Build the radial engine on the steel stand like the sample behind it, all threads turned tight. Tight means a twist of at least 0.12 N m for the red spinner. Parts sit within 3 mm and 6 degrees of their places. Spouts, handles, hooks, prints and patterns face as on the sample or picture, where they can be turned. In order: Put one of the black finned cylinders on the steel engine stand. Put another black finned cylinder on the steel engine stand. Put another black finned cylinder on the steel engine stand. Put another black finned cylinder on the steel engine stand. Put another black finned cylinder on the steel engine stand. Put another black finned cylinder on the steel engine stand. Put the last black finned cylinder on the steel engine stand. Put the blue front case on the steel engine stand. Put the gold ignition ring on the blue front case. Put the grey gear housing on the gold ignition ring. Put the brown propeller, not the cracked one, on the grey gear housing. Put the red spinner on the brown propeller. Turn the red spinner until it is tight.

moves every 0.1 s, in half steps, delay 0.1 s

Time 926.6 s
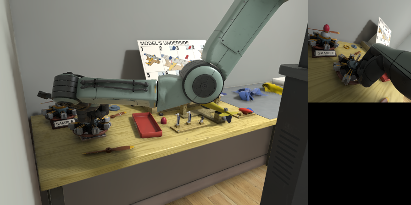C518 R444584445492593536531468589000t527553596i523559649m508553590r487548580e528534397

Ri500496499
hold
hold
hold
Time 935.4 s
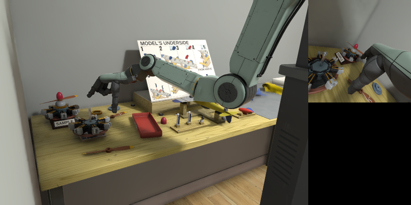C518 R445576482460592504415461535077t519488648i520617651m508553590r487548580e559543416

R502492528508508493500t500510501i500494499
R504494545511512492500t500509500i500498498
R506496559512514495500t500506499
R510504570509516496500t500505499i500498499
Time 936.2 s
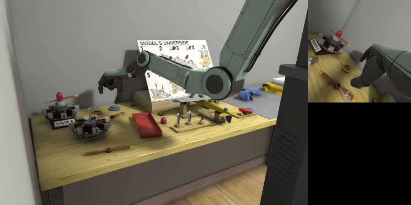C518 R448577506470594517418465546050t520508649i520601649m508553590r487548580e552540425

R504530558485510481500t501509485i502492486
R501532547484510479500t501507487i502492491
R501534538484508479500t502506491i501496496
R501536530485506481500t501505495i500497499
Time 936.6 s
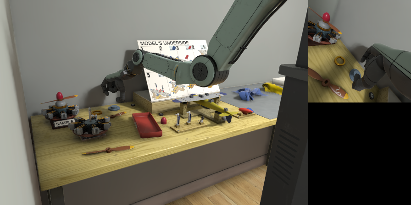C518 R450585520485599508419484556029t521521632i522587631m508553590r487548580e544533436

R502536523490506484500t501503498i501497500
R502532514496504491500t500502500i500497500
R499522506497500496500
R502512501
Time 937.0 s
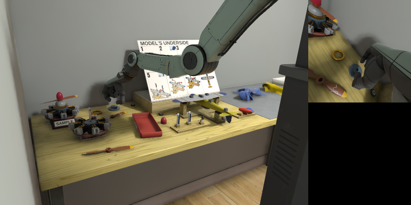C518 R450592524495600501420495559024t522525629i523584630m508553590r487548580e537526445

Rt500503499i500497499m500500498r500500499
Rt501501500i500500501m500500499r499500500
Rt500501500i500499500r499500500
Rt500501500i500502500m500500501r500500501
Ri500501500
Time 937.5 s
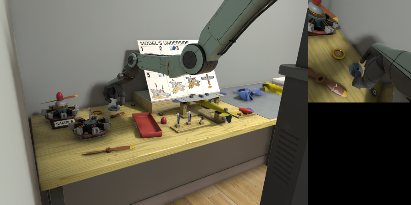C518 R451594524495600501419496559020t522528629i523583630m508553589r486548580e537525445

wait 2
R499506502501500498500
R497514501502500496500
R497516501
R499518502501500498500
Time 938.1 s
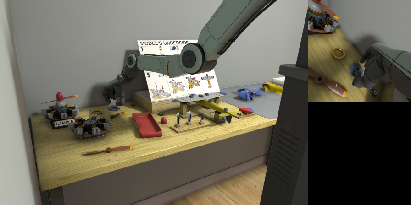C518 R450595524497600501419497559020t522529628i523584630m508553589r487548580e536525446

R499514502
R500512500
hold
hold
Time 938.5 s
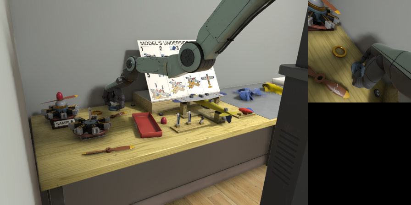C518 R450598524498600501419497559020t522529628i523584630m508553589r487548580e535524447

hold
Rt500503500i500497500
Rt500505500i500495500
hold
Rt500498500i500495500
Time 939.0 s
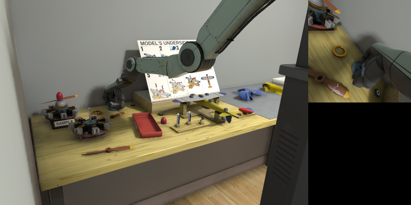C518 R450598524497600502419497559017t522531628i523581630m508553589r487548580e535524447

Rt500500499i500498499r500500499
Rt501505498i501494497m500500497r500500497
Rt501511497i501492496m500500496r500500496
Rt501511497i501491496r500500496
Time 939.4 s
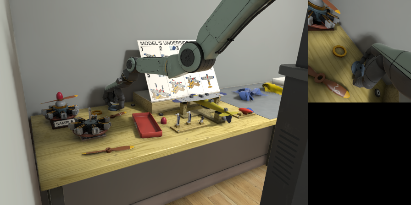C518 R450599524497600502419497559015t522531628i523579630m508553589r487548579e535524447

Rt501512496i502489496m500500496r500500496
Rm500500496r500500497
R500502500m500500496r500500497
Rm500500496r500501497
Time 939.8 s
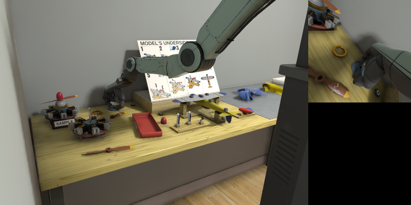C518 R450598524498600502419497559014t522532629i523579630m508553583r487549574e535524447

hold
Rm500500497r500501497
Rm500500497r500501497
hold
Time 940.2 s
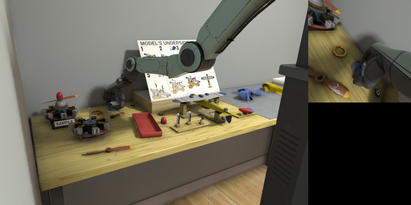C518 R450598524498600502419497559014t522533629i523579630m508553579r487550570e535524447

R500496500m500501498r500502498
R501484498
R499464493503500504500
R498444481504500504500
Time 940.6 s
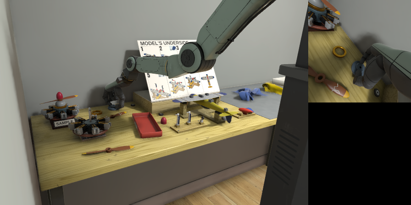C518 R450597524497600502419497559015t522532629i523579630m508554576r486552567e535525446

R497436465507500508500
R496436453511500514500
R496442445513500518500
R495448430515500519500
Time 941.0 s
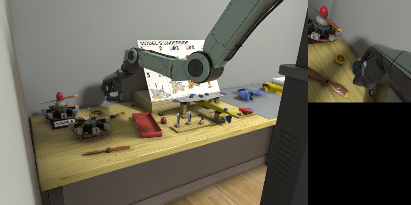C518 R450585519492599506420490559015t522532629i523579630m508554576r486552567e541532437

R491450415513498520500
R490456403506498514500
R489464401502500510500
R486474399497500505500
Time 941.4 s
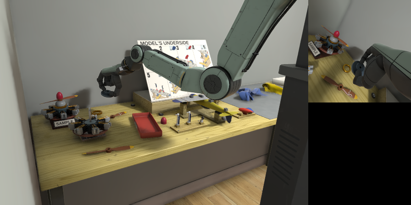C518 R447572500477596517422472557015t522532629i523579630m508554576r486552567e551540422

R485480396495498502500
R485484396492498498500
R485488396489498495500
R482492402487500487500
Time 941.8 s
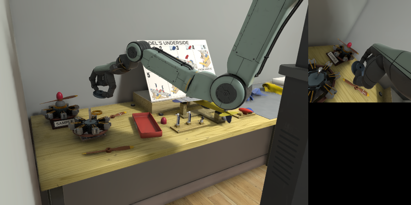C518 R445567477475596514423472557015t522532629i523579630m508554576r486552567e555543412

R483500409485500477500
R482504424486500475500
R485508441488500479500
R492512462491498487500
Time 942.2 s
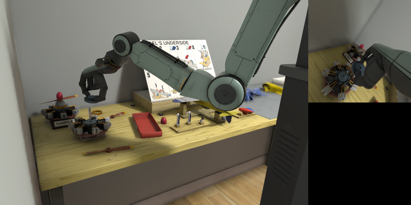C518 R442567457489599505421488560015t522532629i523579630m508554576r486552567e550542410

R497516483
hold
hold
R500500500
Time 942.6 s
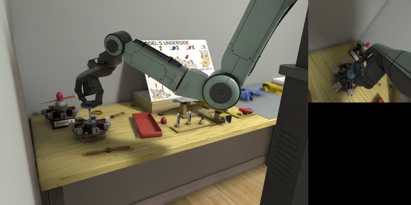C518 R441570452495600501420495559015t522532629i523579630m508554576r486552567e547542409

hold
hold
hold
R500500500501500498500t502512494i501489496
R500504500500500496500
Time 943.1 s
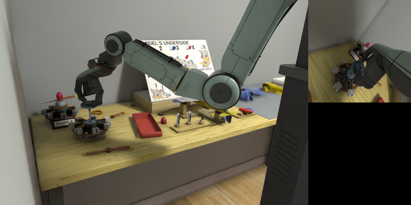C518 R441570452494600501420495559015t522532629i523579630m508554576r486552567e548542409

R500504500500500496500
R500504500500500496500
R500504500
R500508500
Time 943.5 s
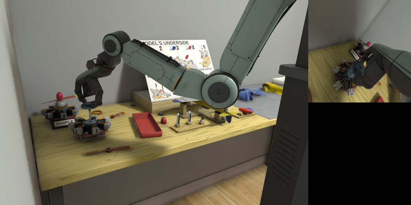C518 R441571452498600501419498559014t523533629i523579631m508554576r486552567e546541410

R500510500
R500510500
R500510500
R500512500
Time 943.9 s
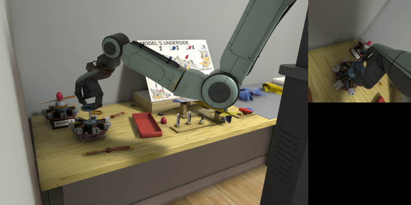C518 R441573452498600501419498559014t523533629i523579631m508554576r486552567e547541409

R500512500
R500510500
R500510500
R500512500
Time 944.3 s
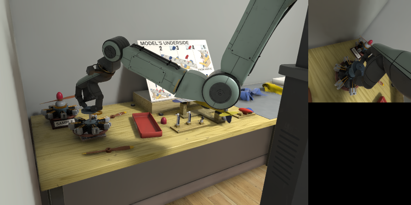C518 R441575452498600501419498559014t523533629i523579631m508554576r486552567e547541409

R500512500
R500510500
R500510500
R500512500
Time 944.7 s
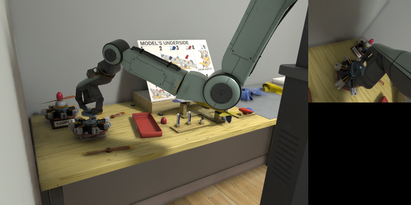C518 R441577452498600501419498559014t523533629i523579631m508554576r486552567e548542409

R500512500
R499510502
R499510502
R500510500
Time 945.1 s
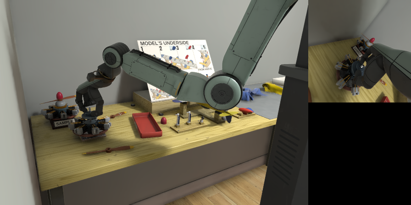C518 R441580452498600501419498559014t523533629i523579630m508554576r486552567e548542409

R500512500
R500512500
R500510500
R500510500
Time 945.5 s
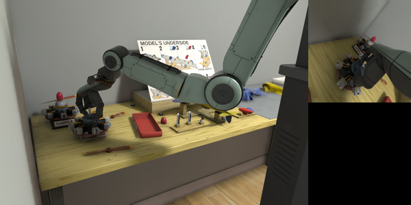C518 R441583452498600501419498559014t523533629i523579631m508554576r486552567e549542409

R500510500
R500512500
R500510500
hold
